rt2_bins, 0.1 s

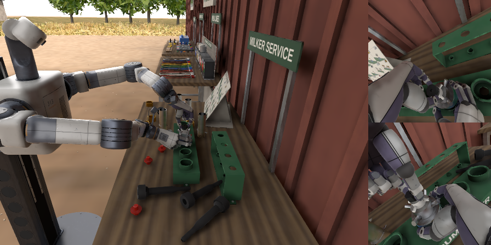R 635 127 84, 68 57 -46, 64 -77 0, 65, tips 16 7 124, 24 87 126, 7 88 126, -10 43 56, -22 42 51. L 639 129 156, -1 0 -100, -94 -34 1, 12, tips 17 -27 124, 16 -66 125, 6 -43 68, -10 -40 60, -21 -39 55. Base. Camera 600 -856 641, 3 90 -43, 100 -3 1

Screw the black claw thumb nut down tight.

0 128 128 128 128 128 128 121 128 128 128 128 128 128 128 128 128 128 128 128 128 128 128 128 128 128 127 127 86 255 128 128 128 128 128 128 128 128 128 128 128 128 128 128 128 128 128 128
